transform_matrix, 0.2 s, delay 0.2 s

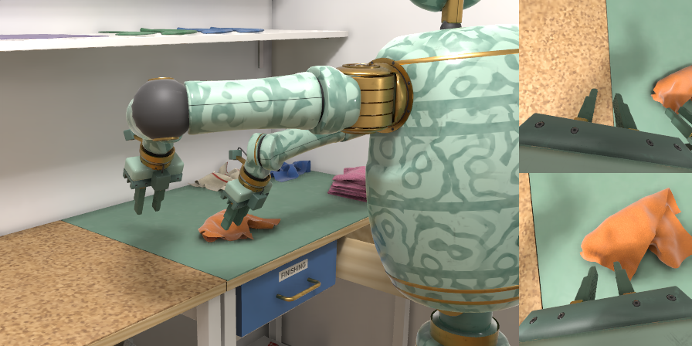R 508 178 852, 49 9 -87, 19 -98 1, 30. L 530 383 924, 42 -4 -91, -8 -100 1, 30. Base. Camera -603 995 1312, 75 -61 -24, -63 -78 0
right matrix: 0.852 0.186 0.490 0.508 0.164 -0.983 0.087 0.178 0.497 0.007 -0.868 0.852; gripper: 0.030
left matrix: 0.903 -0.081 0.421 0.530 -0.070 -0.997 -0.041 0.383 0.423 0.007 -0.906 0.924; gripper: 0.030
base: 0.000 0.000 0.000

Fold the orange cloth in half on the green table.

right matrix: 0.851 0.185 0.491 0.509 0.163 -0.983 0.087 0.178 0.499 0.006 -0.867 0.855
left matrix: 0.903 -0.081 0.421 0.530 -0.071 -0.997 -0.041 0.383 0.423 0.007 -0.906 0.924
